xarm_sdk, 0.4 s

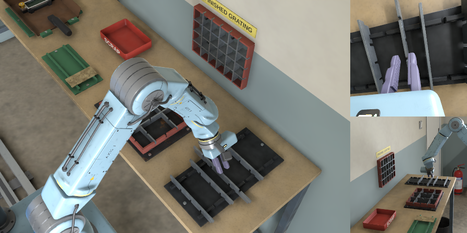R 524 -111 59, -1 -54 -84, -100 0 1, 16. Base. Camera -5 -535 1145, 40 48 -78, 77 -64 0
arm.set_servo_cartesian([524.0, -110.7, 58.7, 179.6, -32.8, -89.8])
arm.set_gripper_position(189)
base.move(0.0, 0.0, 0.0)

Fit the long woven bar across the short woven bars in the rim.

arm.set_servo_cartesian([525.0, -109.2, 53.1, 179.6, -32.7, -89.6])
base.move(0.0, 0.1, 0.0)
